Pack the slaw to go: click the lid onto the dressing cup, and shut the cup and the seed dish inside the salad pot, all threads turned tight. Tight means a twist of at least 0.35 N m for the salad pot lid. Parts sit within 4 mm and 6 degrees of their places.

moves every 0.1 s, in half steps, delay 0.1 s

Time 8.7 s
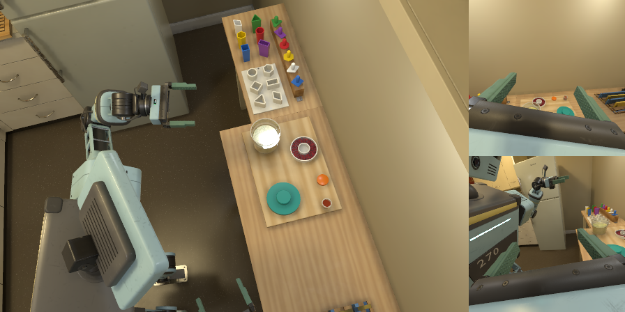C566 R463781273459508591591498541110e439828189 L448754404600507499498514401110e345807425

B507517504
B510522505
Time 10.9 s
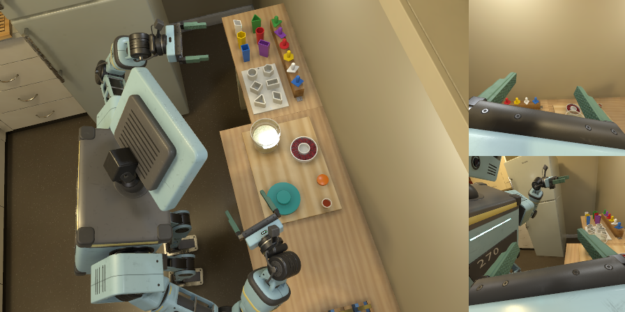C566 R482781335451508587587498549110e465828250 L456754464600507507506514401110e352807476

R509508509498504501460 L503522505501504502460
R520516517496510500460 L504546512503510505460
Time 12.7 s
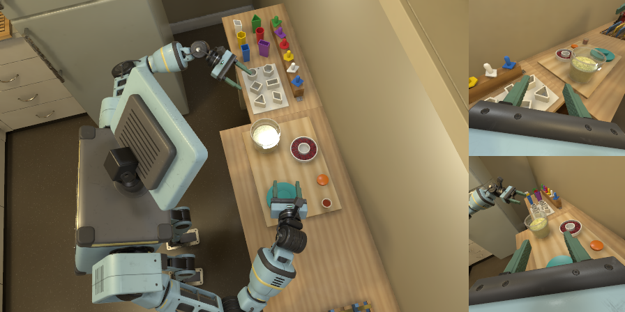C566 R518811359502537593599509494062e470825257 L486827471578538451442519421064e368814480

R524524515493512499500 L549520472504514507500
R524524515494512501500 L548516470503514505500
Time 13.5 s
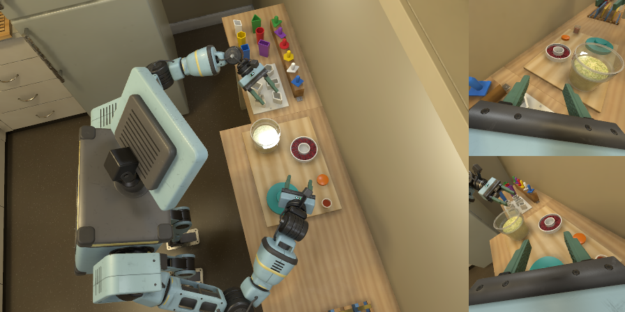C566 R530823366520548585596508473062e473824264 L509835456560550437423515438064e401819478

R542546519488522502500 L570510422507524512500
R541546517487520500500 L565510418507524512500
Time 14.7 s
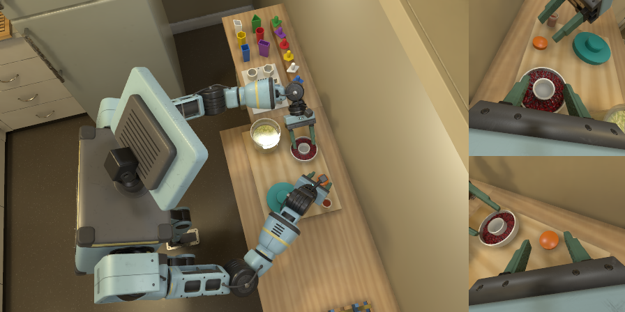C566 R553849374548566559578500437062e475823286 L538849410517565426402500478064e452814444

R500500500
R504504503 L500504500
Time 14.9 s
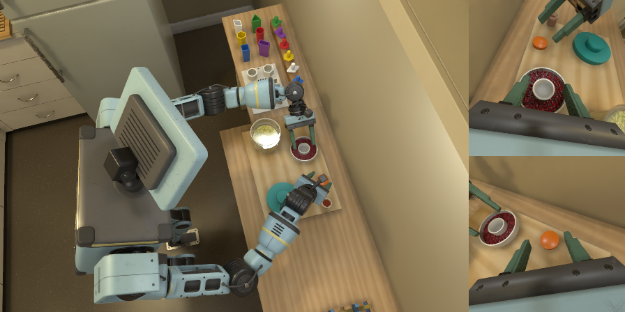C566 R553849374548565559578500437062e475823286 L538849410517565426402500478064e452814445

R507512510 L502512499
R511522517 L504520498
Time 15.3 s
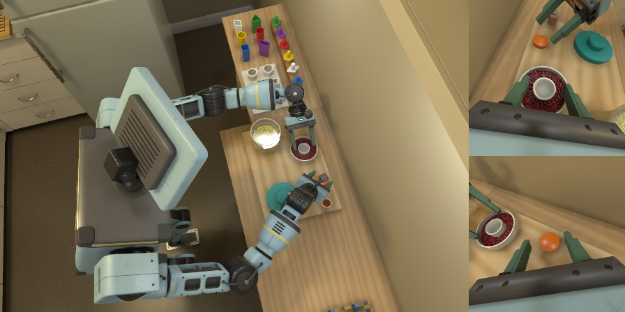C566 R554852377547566559578500437062e475822290 L538852410517565426403500478064e452814443

R506526508 L502516499
R502516504 L501510497
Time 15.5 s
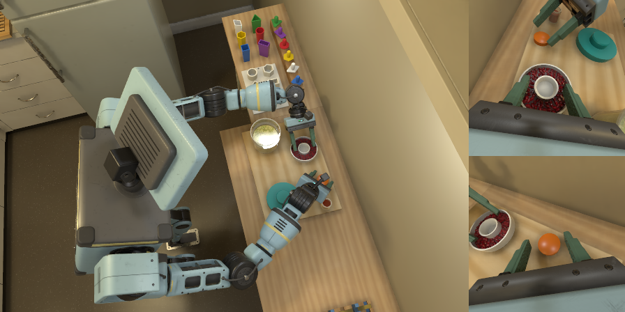C566 R556856378547565559578500437062e475822292 L539854410517565426403500478064e453815442

L500504500
hold
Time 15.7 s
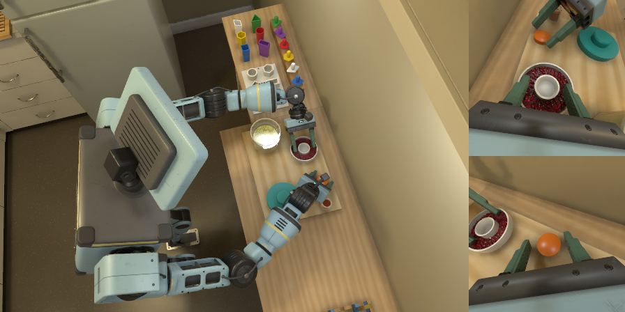C566 R556857378548565559578500437062e475822293 L539855410517565426403500478064e453815442

hold
hold
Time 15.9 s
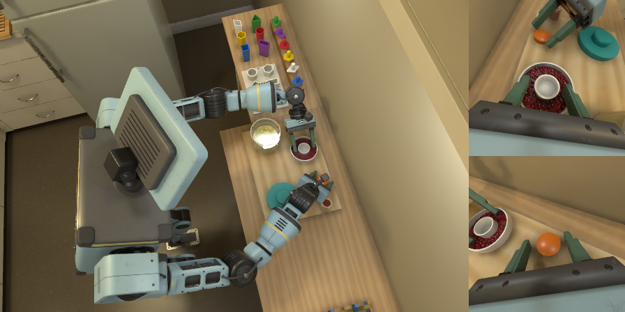C566 R556857378548565559578500437062e475822293 L539855410517565426403500478064e453815442

R499500498500500500460 L500500500500500500477
R499500498500500500460
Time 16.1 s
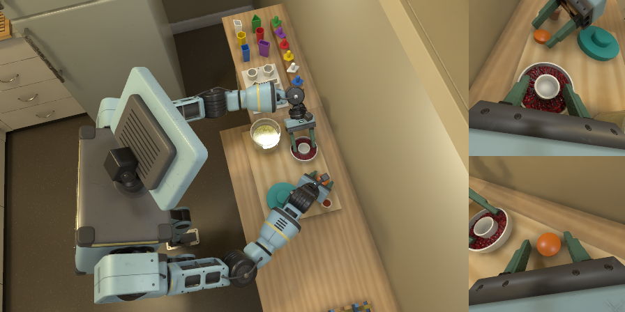C566 R556857378548565559578500437061e475822293 L539855410517565426403500478064e453815442

R500500500500500500460
R500500500500500500490
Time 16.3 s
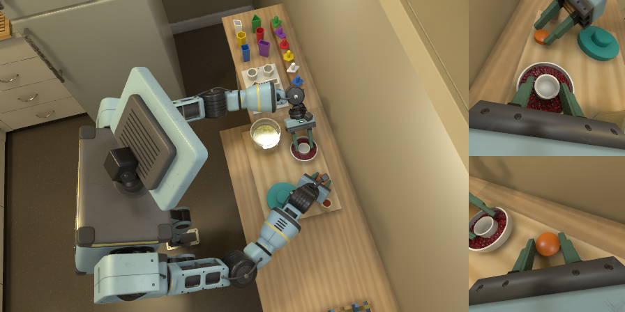C566 R556857378548565559578500437043e474823292 L539855410517565426403500478046e453815442

R500500500500500500490
R500500500500500500490
R500498500 L500492500500498500493
R499488498500504500500 L502474504500492500500
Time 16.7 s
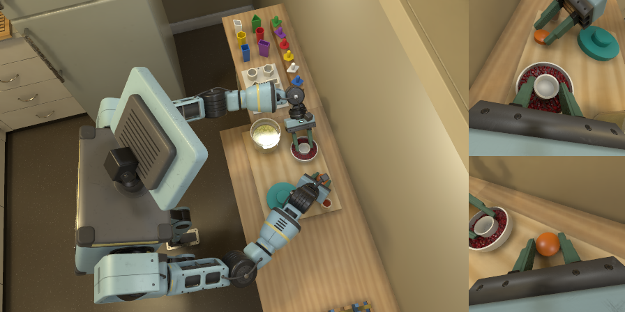C566 R556857378548565559578500437043e475823292 L539855410517565426403500478045e453815442

R498474492500506500500 L500450509500482500500
R494464480500508500500 L497424515500474500500
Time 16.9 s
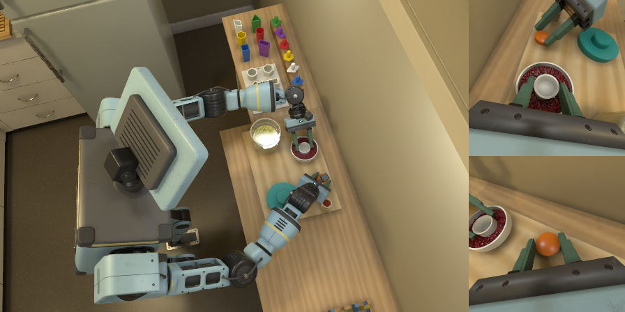C566 R556856378549565558577500436043e475822291 L539852410520565427404500474045e450816446

R490462469500510500500 L490408524500468500500
R487468462500510500500 L481406533500464500504
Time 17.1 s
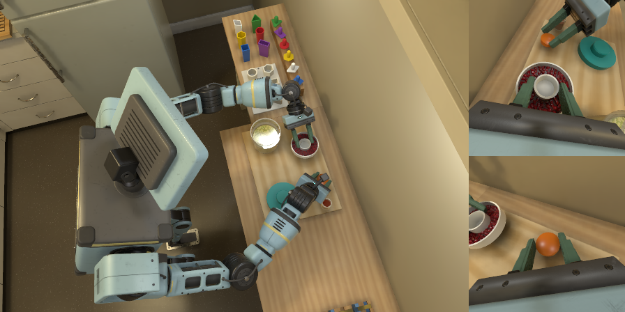C566 R555851375550565556575500433043e475823287 L538843412528566430407500463045e445815453

R485474456500510500500 L470414541500464500500e444498561
R484480452500510500500 L455430551498466501500
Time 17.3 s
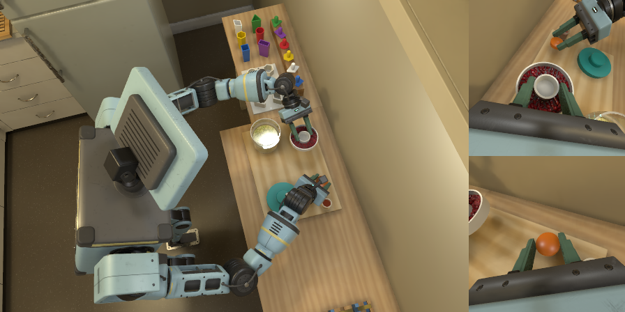C566 R554849372552565555573500431043e475823285 L537835415535566433411500454045e442815457

R485484451500510500500 L441446556497466499500
R484490449500512500500 L430466560499464498500
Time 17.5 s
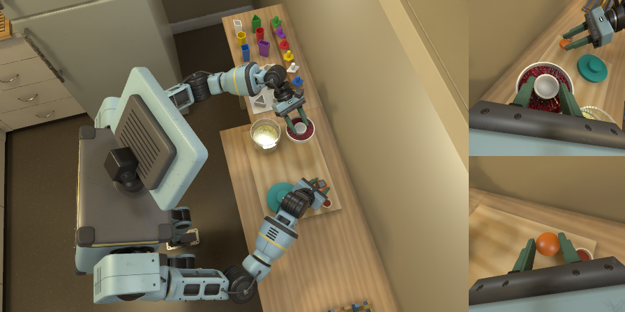C566 R552847367554565553570500429043e474825280 L532827420543566438418500443045e436815463

R484492449500512500500 L421484556500464500500
R484496448500510500500 L413500549498464501500
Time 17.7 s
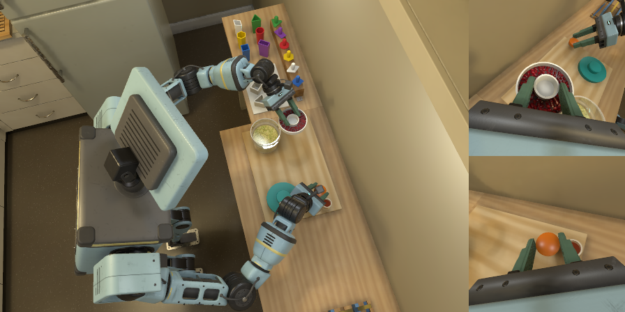C566 R550845362556565551567500426043e473826275 L525823427552565445427500432045e425814471

R487496450500510500500 L416508533498468501500
R490500460500508500500 L430510517500476500500
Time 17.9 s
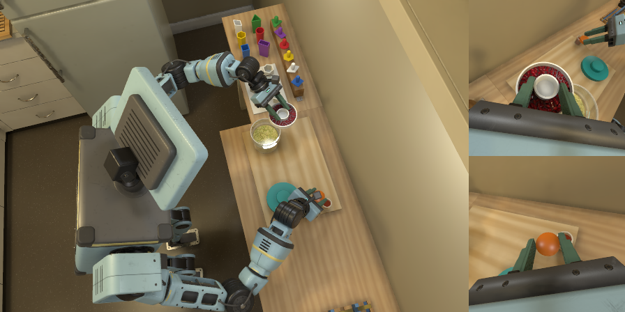C566 R548845356559565548564500423043e472828270 L515823432559565452437500423045e413813477

R493500474500506500500 L449508507500482500500
R498500488 L476504501
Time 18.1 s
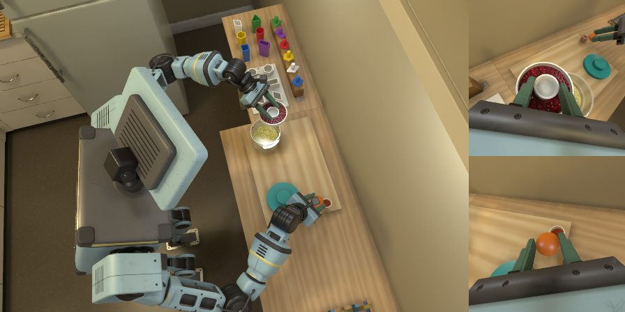C566 R547845351560565546561500421043e470829266 L507824435563565458445500417045e402809482

hold
hold
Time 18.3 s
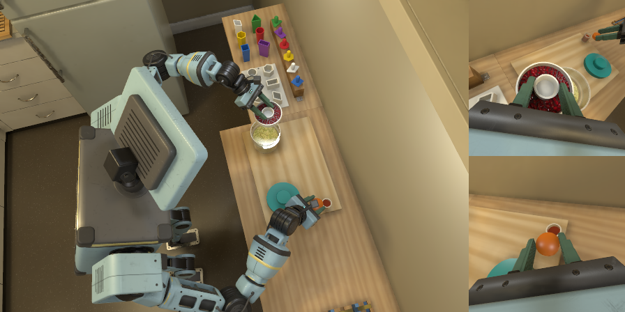C566 R546844350561565546560500420043e470829265 L504825435565565460448500415045e399807483

hold
R514500506 L495500478
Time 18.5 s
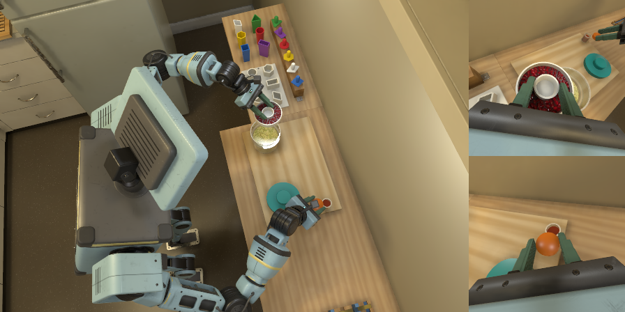C566 R547845350561565546560500420043e470829265 L504825435565565460448500415045e399807483

R531502511 L490502456
R542506514 L490506442
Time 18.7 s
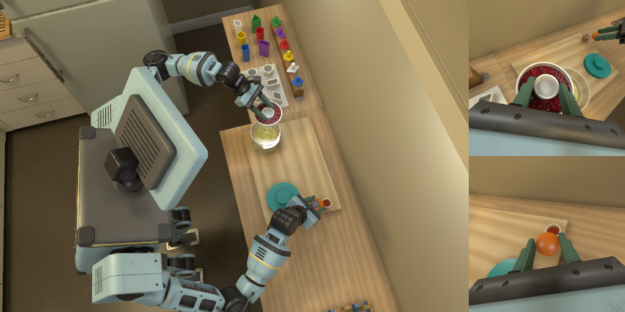C566 R549845350561565546560500420043e471828267 L504825432565565460448500415045e400808483

R542508514 L490508439
R530510509 L491508453
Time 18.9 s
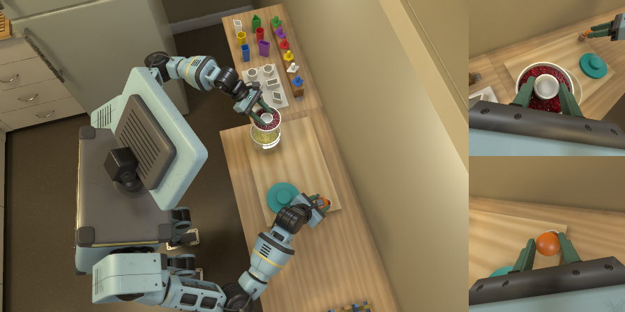C566 R553845352561565546560500420043e473827270 L502826425565565460448500415045e402811481

R516510505500500500500 L494510472
R506512503 L496512488
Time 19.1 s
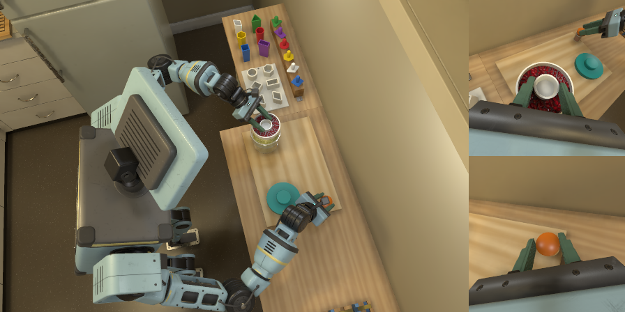C566 R556846353561565546560500420043e473826271 L502826422565565460448500415045e402811481

R501516502 L499516498
R500518500 L501522502
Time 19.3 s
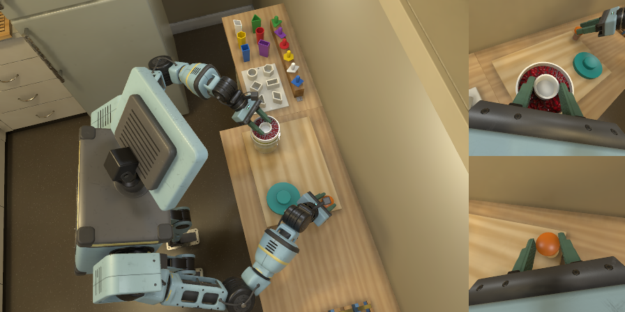C566 R557848353560565546560500420043e473827272 L501828420565565460448500415045e402813481

R500516500 L500528500
R499524498 L500530500
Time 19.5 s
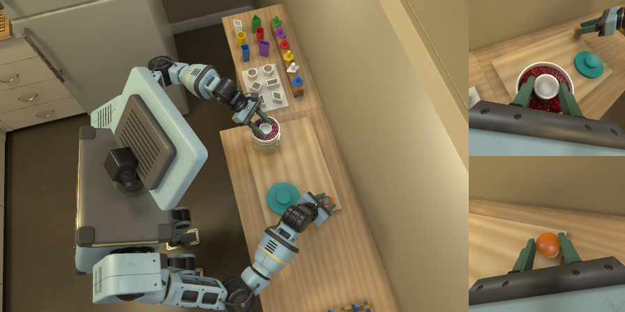C566 R557848353561565546560500420043e472827272 L501831420565565460448500415045e401813480

R497530499 L500530500
R497534499 L500526500
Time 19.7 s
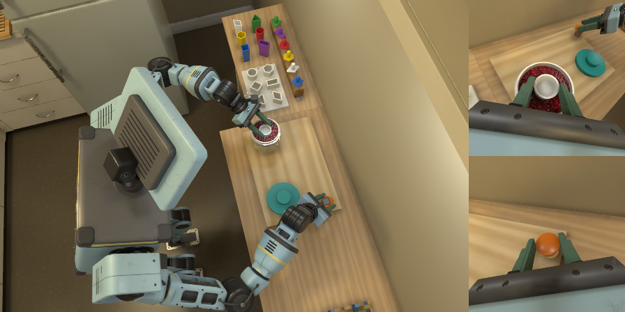C566 R557849353562564546560499420043e472828272 L501834420565565460448500415045e401814480

R497540499 L503520501
R497540499 L503512501
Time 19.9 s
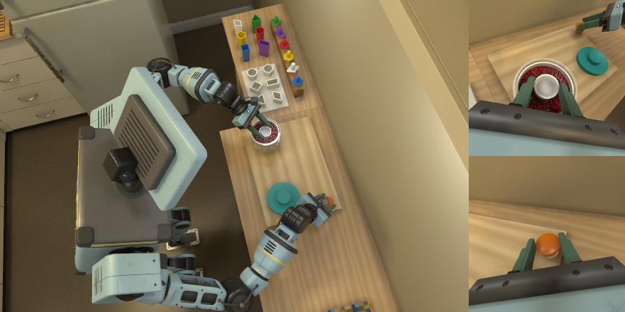C566 R557850353562563547560499420043e472828272 L501836420565565460448500415045e400815480

hold
hold
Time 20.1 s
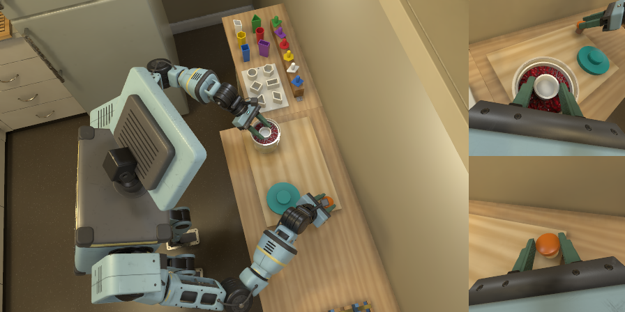C566 R557850353563562547560499420043e471828272 L501837420565565460448500415045e400815480

R497542499
R497544499
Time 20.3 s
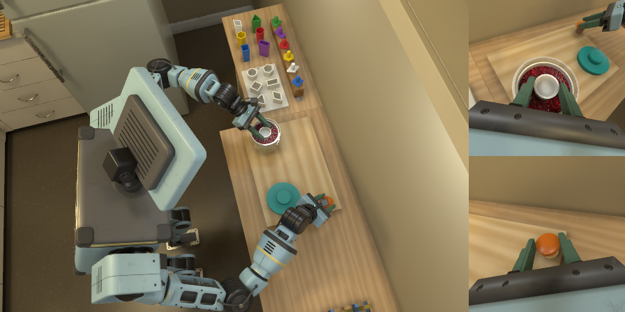C566 R557850353563562547560499420043e471829272 L501837420565565460448500415045e400815480

R498542501
R497540499
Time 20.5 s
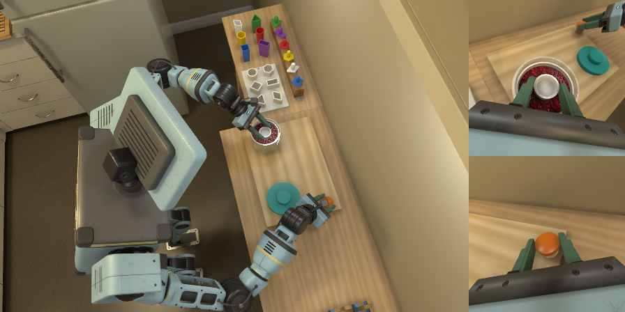C566 R557851353563562547560499420043e471829272 L501837420565565460448500415045e400815480

R497542499
hold
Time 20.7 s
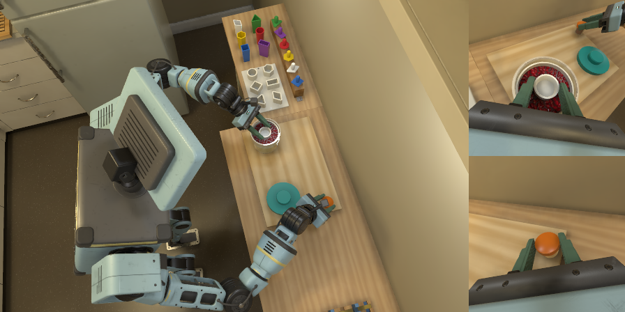C566 R557851353563562547560499420043e471829272 L501837420565565460448500415045e400815480

hold
R498544501
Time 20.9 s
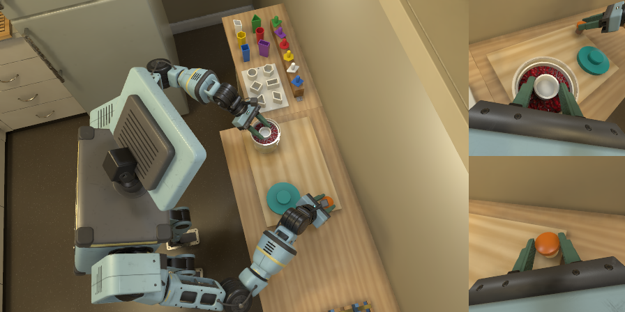C566 R557851353563562547560499420043e471829272 L501837420565565460448500415045e400815480

R500534500
R500538500
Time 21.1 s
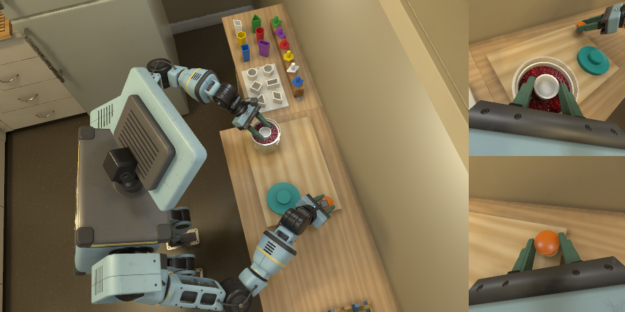C566 R557852353562563547560500420043e471829272 L501837420565565460448500415045e400815480

R500540500
hold
hold
L505502502500500500500
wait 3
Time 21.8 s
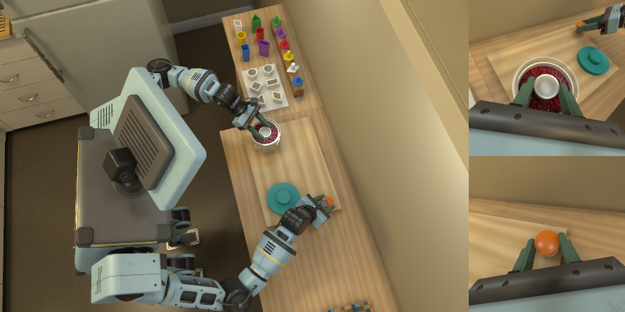C566 R557852353562562547560500420043e471829272 L501837420565565460448500415045e400815480

L503502501500500500523
hold
hold
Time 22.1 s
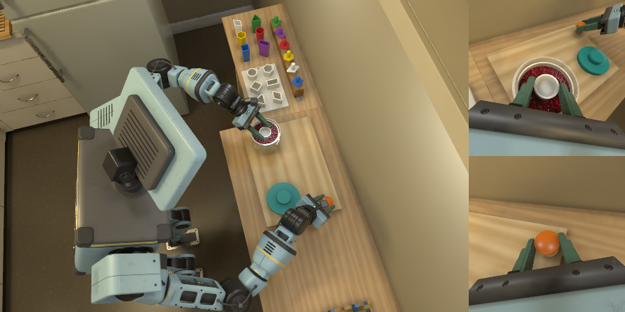C566 R557852353562562547560500420043e471829272 L501837420565564460448500415057e400815480

L505502502
R500532500 L504500503
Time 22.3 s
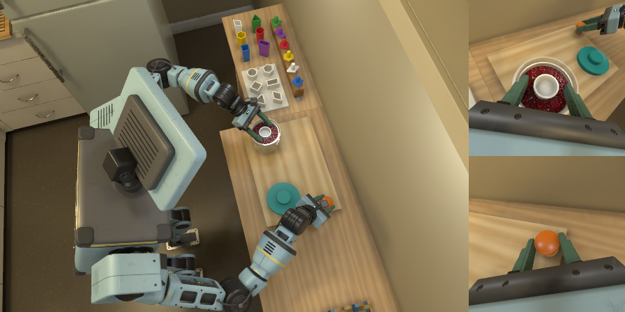C566 R557852353562562547561500420043e471829272 L501837420565564460448500415068e400815480

R499512498 L499492503501500502500
R495486503495498507500 L490478507
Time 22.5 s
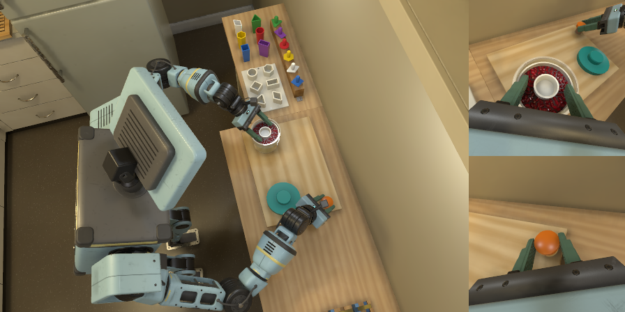C566 R557852353562562547560500420043e471829272 L501836420565564460448500415068e400815480

R487452514496490505500 L480458513501500502500
R475424529500484500500 L477454517501504502500
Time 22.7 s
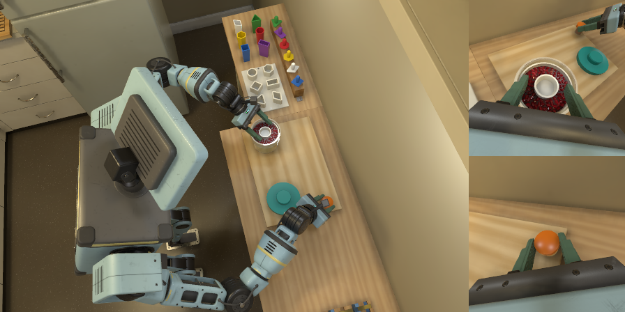C566 R556851354560565547562500421043e473827272 L500833421565565460448500415068e398811482

R462424543500480500500 L493470517500514500500
R451436558501478502500 L511486517500524500500
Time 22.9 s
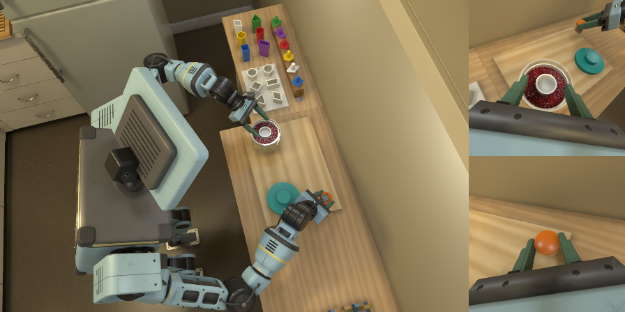C566 R554844356558565549565500424043e474825272 L498829422564566460447500415068e397809483

R445444568500478500500 L520490517500530500500
R441456572500480500500 L518492517498532501500
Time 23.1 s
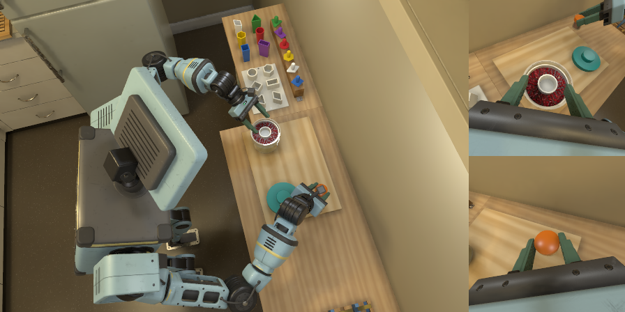C566 R549836362553565554571500430043e475823274 L499827424561565455440500420068e398808483

R436462575500478500500 L518492517500534500500
R434468576500478500500 L519492519500534500500
